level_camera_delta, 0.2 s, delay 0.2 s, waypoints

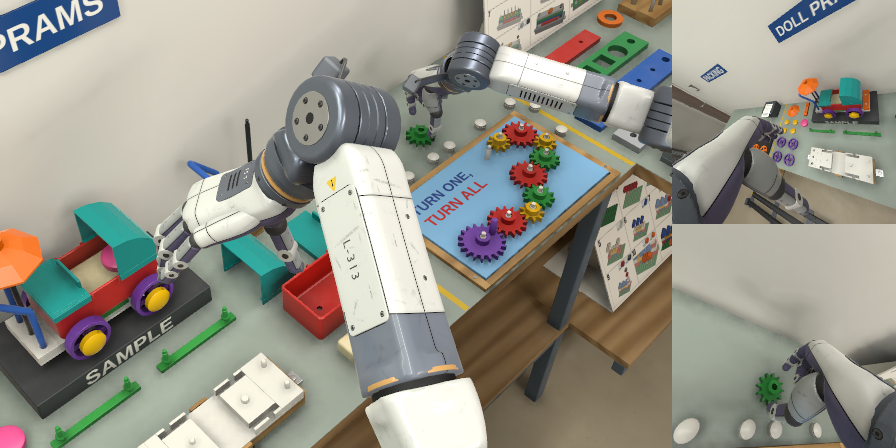R 169 1030 1214, 0 100 0, -44 0 90, 35, tips 15 13 124, 15 81 126, 6 44 74, -10 40 66, -21 39 60. L -91 654 560, 0 100 0, 100 0 -9, 96, tips 15 12 123, 21 -106 124, 4 -106 125, -13 -107 122, -28 -104 102. Base. Camera 1074, 1 73 68, 100 -1 0

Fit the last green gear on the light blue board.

R499506500500500500499t500501501i500500500m500500500r500500500l500500500 L500500500 B500500500
